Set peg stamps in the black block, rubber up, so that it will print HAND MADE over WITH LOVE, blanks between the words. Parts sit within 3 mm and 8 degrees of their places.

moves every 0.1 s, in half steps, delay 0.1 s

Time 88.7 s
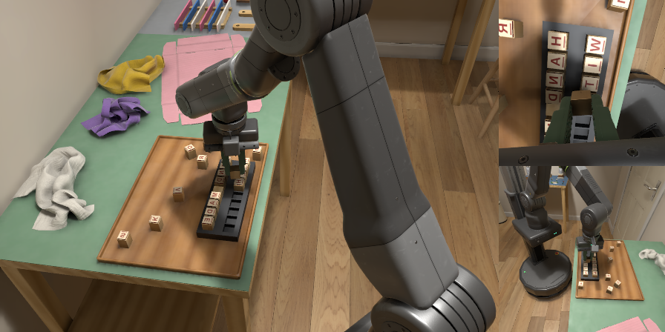C543 R485671427500600501600500497021e515547368

R503502479498516501500
R501500493
R501498497
hold
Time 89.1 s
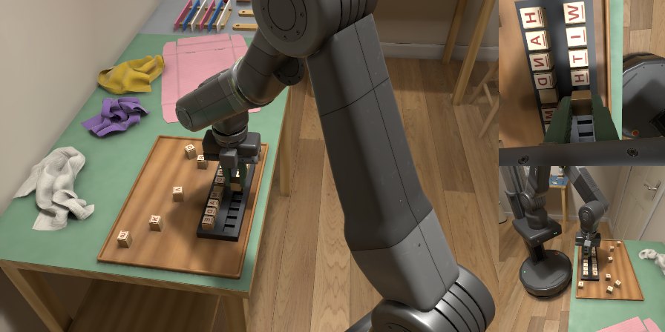C543 R486672421500600499598499482021e516546365

hold
R501516497
R501534497
R501536497
R502528499
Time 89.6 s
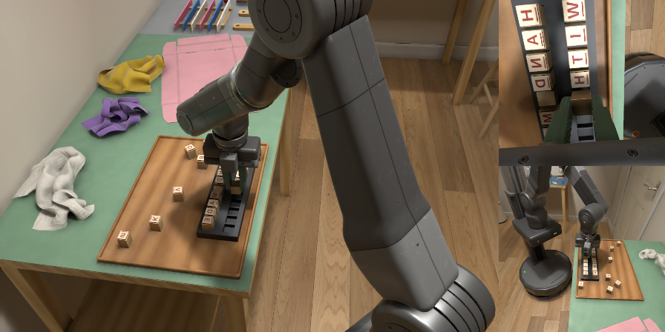C543 R486675421500600499598499482021e514547366

R502520499
R501514497501500502511
R501506497
R501502497500500500500
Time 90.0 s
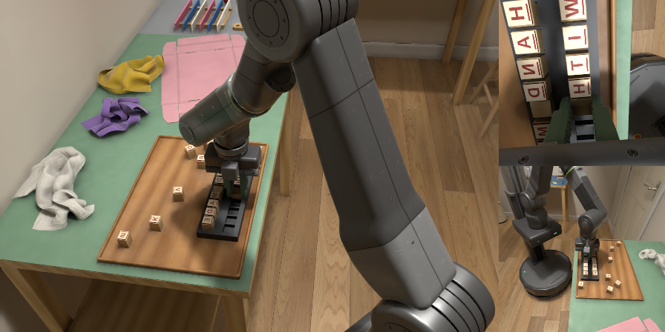C543 R486680421500600500598500482021e512550369

hold
R500498500
hold
hold
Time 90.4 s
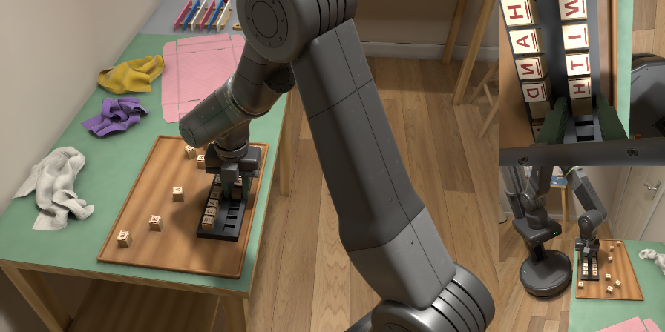C543 R486681421500600500598500482032e512550369

hold
R502476499
R499454503500502500500
R493456517500506500500
R486472538500510500500
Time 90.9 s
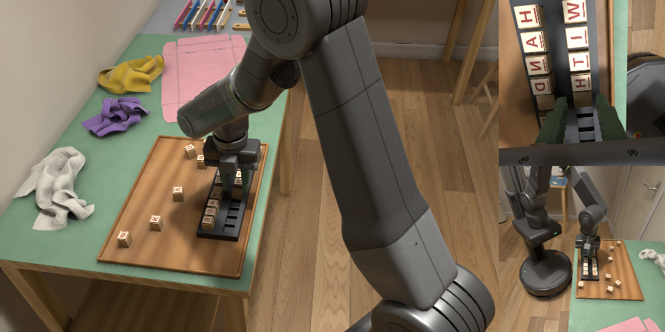C543 R485674421500600500598500481032e514548367

R474488564500518500500
R466496584500524500500
R461500596500526500500
R462500598500526500500
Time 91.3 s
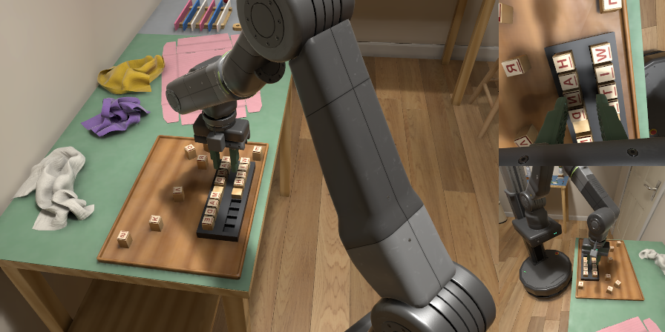C543 R479672437500600500594500467032e512552373

R461504596502526499500
R462510593503524501500
R469516581501522502500
R476516564501518502500
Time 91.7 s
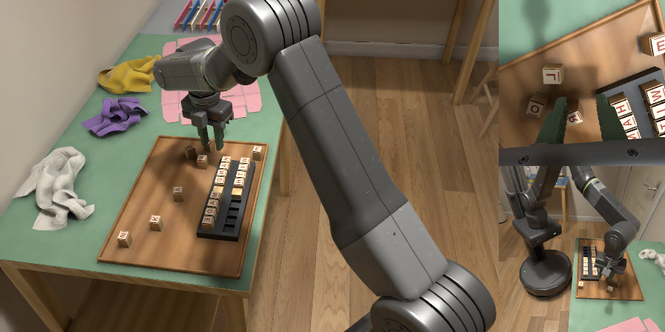C543 R470674458500600500586499449032e505565386

R484510539502510499500
R491504518502506499500
R498500505
R500498500501500502500
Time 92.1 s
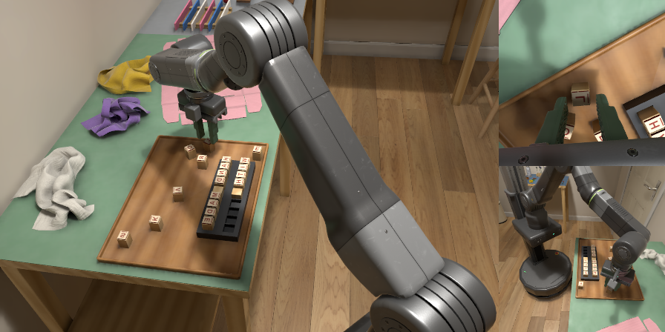C543 R467676466501600500582499443032e502573392

hold
hold
R503512501
R503524501
R502524499
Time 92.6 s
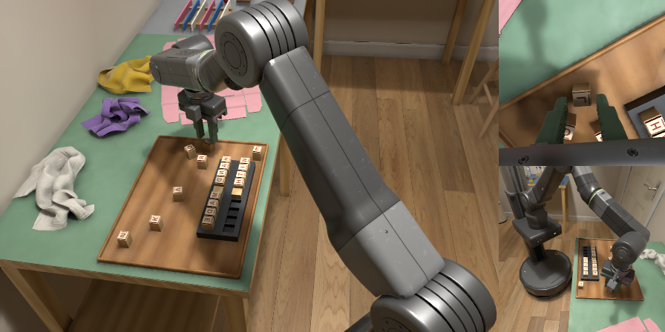C543 R467677466500600500582500443032e502574393

R502518499500500500468
R502510499
R502504499
R501500497
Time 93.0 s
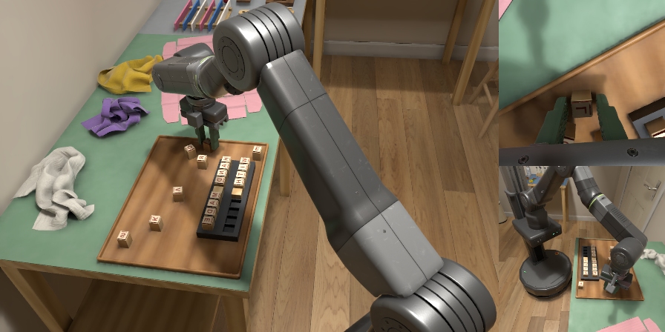C543 R467682466500600500582500443032e501576394

hold
hold
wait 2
R501474497
R503450496
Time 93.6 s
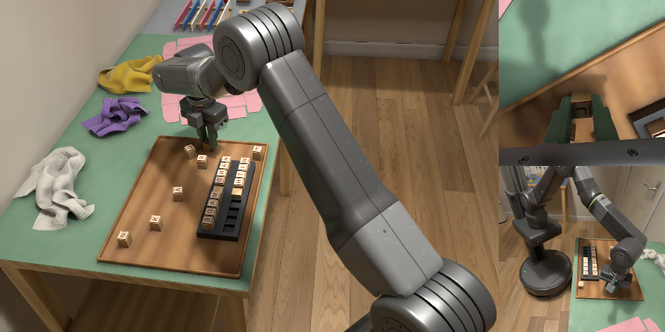C543 R467682466500600500582500443021e501576394

R505442488500498500500
R511452472500494500500
R521468440500486500500
R530480409500478500500
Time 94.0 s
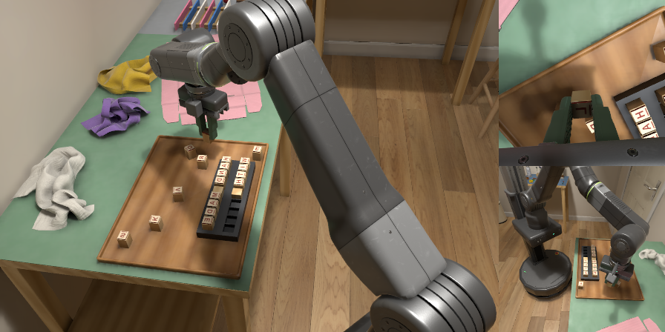C543 R469671462500600500584500446021e504569389

R537490387500474500500
R541496381500472500500
R543502380499472498500
R542504383499472498500
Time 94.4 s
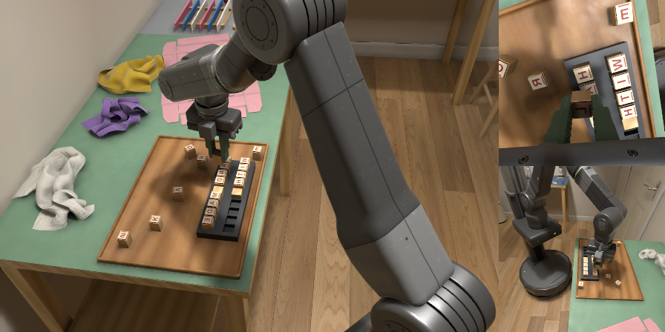C543 R478669434500600501594500466021e512551371

R536506397498476501500
R529506419498480501500
R519504448499488498500
R510502475500494500500
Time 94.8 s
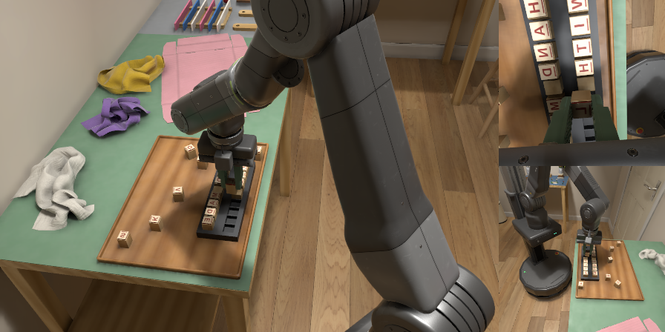C543 R484671417500600500598500480021e516545363

R504500491
hold
hold
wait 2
R501516497
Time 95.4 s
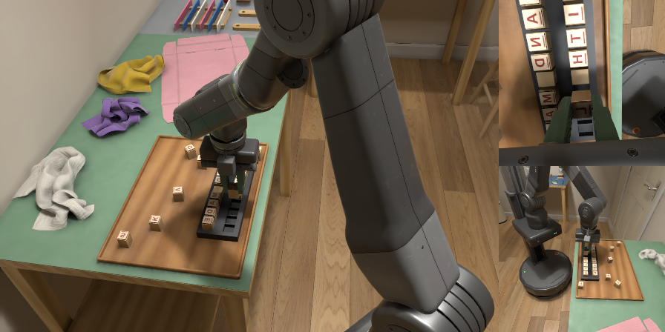C543 R485671415500600500598500482021e517544361

R501532497
R499534498
R500528500
R502520499
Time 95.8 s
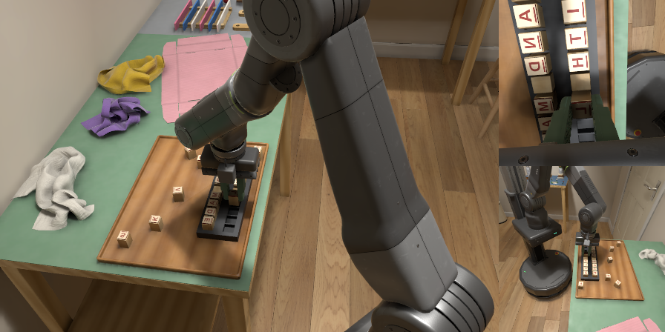C543 R484678415500600500598500482021e513547364

R502514499500500500511
R501506497
hold
hold
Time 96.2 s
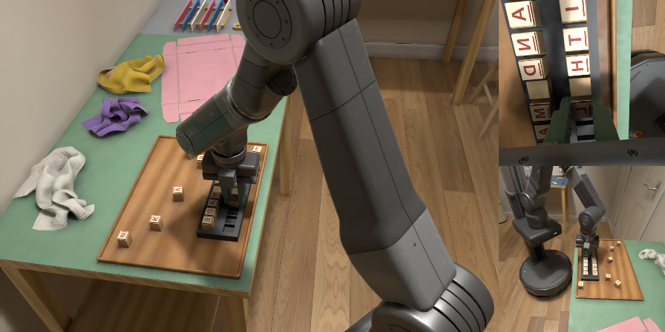C543 R484680415500600500598500482021e512548365

hold
R502500499
hold
hold
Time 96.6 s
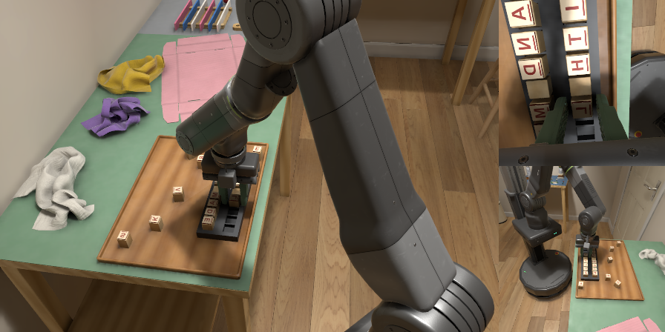C543 R484680415500600500598500482032e512548365

hold
R502474499
R499454503500498500500
R488460517500490500500
R477478538500480500500
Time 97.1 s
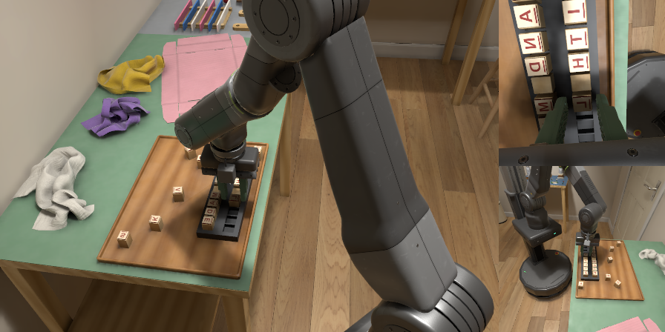C543 R484674416500600500599500483032e514546363

R459490565500468500500
R446496585500460500500
R439500593500454500500
R438500596500452500500
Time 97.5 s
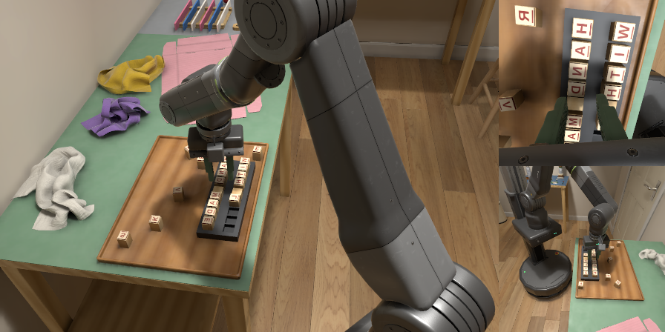C543 R474672432500600500600500509032e508554373

R438504596500452500500
R441512592501454502500
R449516581501460502500
R461516564503468501500
